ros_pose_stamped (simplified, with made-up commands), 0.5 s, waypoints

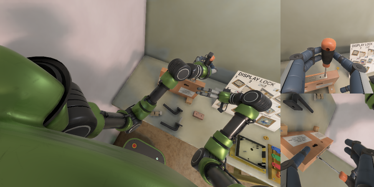R 547 -138 233, 6 91 -41, -47 39 79, 90, tips 0 -54 145, 12 53 147, -12 53 146. L 633 -86 372, 91 -22 -35, -24 -97 -2, 25, tips 0 22 144, 12 -20 146, -12 -20 146. Base. Camera 91 29 825, 43 22 -88, 46 -89 0
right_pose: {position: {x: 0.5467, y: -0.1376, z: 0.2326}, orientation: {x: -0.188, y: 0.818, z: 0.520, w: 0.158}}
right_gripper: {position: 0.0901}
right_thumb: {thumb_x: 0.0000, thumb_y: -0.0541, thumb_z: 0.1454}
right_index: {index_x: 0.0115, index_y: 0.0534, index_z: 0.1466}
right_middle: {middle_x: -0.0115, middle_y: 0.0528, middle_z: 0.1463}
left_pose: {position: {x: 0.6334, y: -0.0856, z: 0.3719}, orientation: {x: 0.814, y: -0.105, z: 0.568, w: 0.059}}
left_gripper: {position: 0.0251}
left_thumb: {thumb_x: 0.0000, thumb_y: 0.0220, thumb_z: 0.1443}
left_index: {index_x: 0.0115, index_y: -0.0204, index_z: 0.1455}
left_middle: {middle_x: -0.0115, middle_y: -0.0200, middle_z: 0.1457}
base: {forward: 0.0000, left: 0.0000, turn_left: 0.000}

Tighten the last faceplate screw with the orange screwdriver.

right_pose: {position: {x: 0.5474, y: -0.1380, z: 0.2321}, orientation: {x: -0.188, y: 0.818, z: 0.520, w: 0.158}}
right_gripper: {position: 0.0895}
right_thumb: {thumb_x: 0.0000, thumb_y: -0.0546, thumb_z: 0.1455}
right_index: {index_x: 0.0115, index_y: 0.0530, index_z: 0.1466}
right_middle: {middle_x: -0.0115, middle_y: 0.0524, middle_z: 0.1463}
left_pose: {position: {x: 0.6330, y: -0.0910, z: 0.3752}, orientation: {x: 0.782, y: 0.228, z: 0.554, w: -0.173}}
left_gripper: {position: 0.0100}
left_thumb: {thumb_x: 0.0000, thumb_y: -0.0070, thumb_z: 0.1313}
left_index: {index_x: 0.0115, index_y: 0.0043, index_z: 0.1345}
left_middle: {middle_x: -0.0115, middle_y: 0.0030, middle_z: 0.1357}
base: {forward: 0.0000, left: 0.0001, turn_left: 0.001}
